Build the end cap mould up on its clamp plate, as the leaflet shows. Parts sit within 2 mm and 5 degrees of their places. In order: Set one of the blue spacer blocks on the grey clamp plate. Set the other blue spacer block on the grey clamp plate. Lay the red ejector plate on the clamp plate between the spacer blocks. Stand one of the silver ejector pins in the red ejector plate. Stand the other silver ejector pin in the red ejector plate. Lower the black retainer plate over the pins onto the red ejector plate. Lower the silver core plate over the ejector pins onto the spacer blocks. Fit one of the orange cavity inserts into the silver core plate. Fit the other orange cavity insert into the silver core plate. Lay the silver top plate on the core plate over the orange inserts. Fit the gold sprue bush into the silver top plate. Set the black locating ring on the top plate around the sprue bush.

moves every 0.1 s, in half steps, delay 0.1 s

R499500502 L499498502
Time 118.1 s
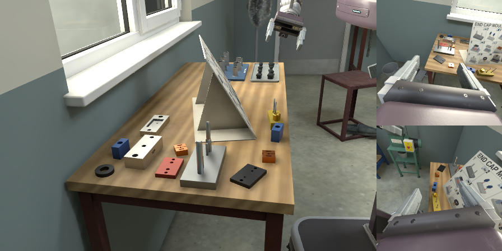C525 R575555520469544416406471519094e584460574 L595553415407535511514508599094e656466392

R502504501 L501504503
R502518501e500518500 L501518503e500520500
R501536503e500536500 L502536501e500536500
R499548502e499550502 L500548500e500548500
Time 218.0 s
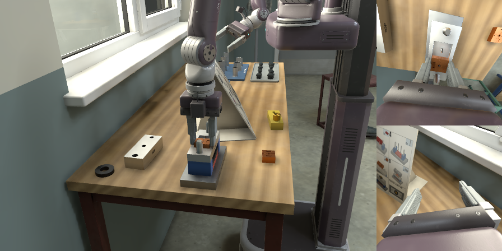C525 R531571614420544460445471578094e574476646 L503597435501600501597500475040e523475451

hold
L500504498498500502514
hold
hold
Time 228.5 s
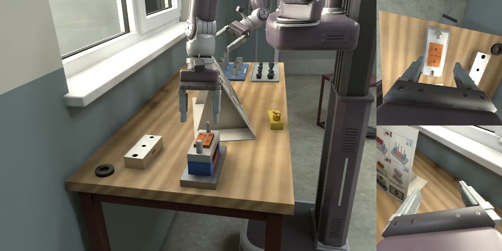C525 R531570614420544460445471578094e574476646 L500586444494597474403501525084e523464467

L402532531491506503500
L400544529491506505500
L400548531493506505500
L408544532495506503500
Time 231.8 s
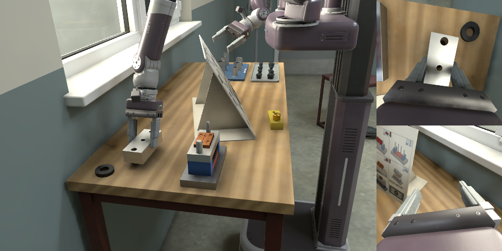C525 R531570613420544460445471578094e574476646 L461608457489594468405500531058e500493482

L502472500
hold
hold
hold
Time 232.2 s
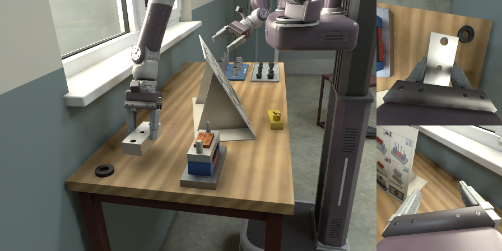C525 R531570613420544460445471578094e574476646 L461603458489594468405500531058e501488483

L524480488
L546466475
L567450462
L578440457500498500500
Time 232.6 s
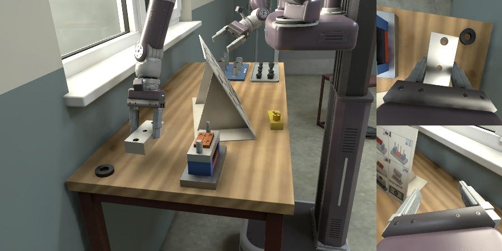C525 R530571613420544460445471578094e574476646 L465601455489594468405500531058e503484481

L583430462498494500500
L586426469498492500500
Re498500498 L593430474498492500500e552428480
L599444477500494498500
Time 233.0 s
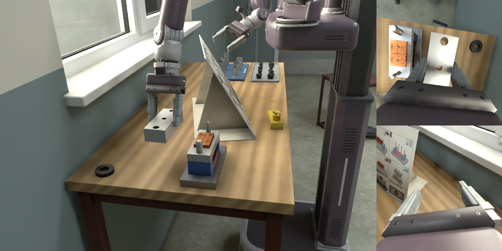C525 R531570613420544460445471578094e574476646 L478589448489594467404499529058e513469475

L598466485500494498500
L590490492
L573508501
L554516506
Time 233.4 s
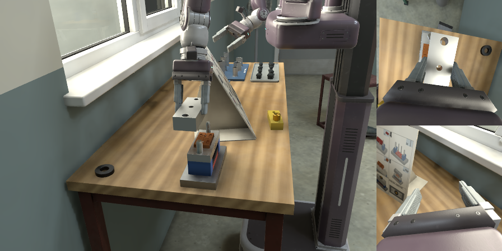C525 R531571613420544460445471578094e574476646 L499581444491594467403499525058e523460472

L531512507
hold
hold
hold
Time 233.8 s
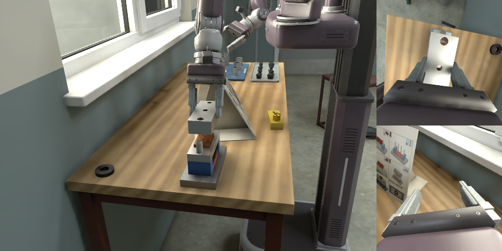C525 R531571613420544460445471578094e574476646 L506584445491594467403500525058e527462472

L499496482
L495498465502498498500
L494500463
L496500471
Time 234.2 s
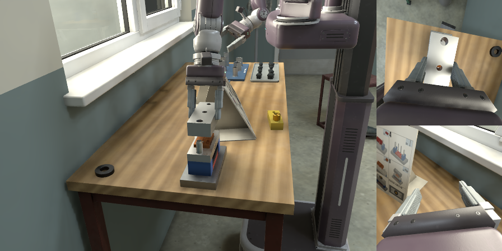C525 R531571614420544460445471578094e574476646 L505584441492594468403500524058e526463469

L498496486
hold
hold
hold
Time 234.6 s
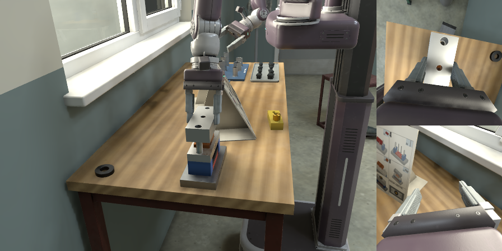C525 R531570613420544460445471578094e574476646 L504585437493595468403501524058e525463466

hold
hold
L502500500
L502506500498500502500
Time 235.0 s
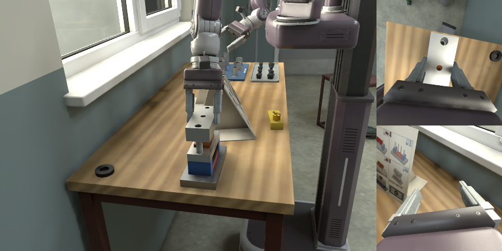C525 R531571613420544460445471578094e574476646 L504585438493595468403501524058e526463466

L504508501
L504506501
L504502501
hold
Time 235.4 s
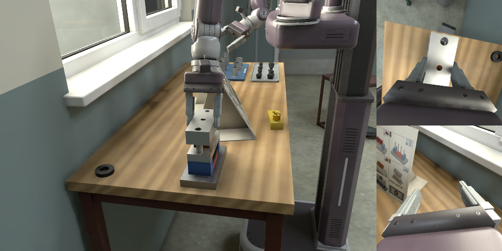C525 R531571613420544460445471578094e574476646 L504587437492594467403500524058e525466466

hold
hold
L502504500
L502512500
